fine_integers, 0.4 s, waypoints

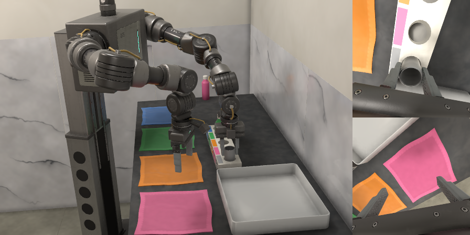R 461 -347 183, 0 0 -100, 0 -100 0, 110. L 552 -57 81, 0 0 -100, 93 38 0, 43. Base. Camera 879 -1537 855, -32 87 -38, 94 32 -5
46066,-34748,18336,31415,-5,-19,11000,55246,-5700,8092,17518,26064,-14,4343,0,0,0

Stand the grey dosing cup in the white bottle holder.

46060,-34739,18342,31413,-6,-16,11000,55277,-5781,6982,17512,26053,-8,4064,1,0,0
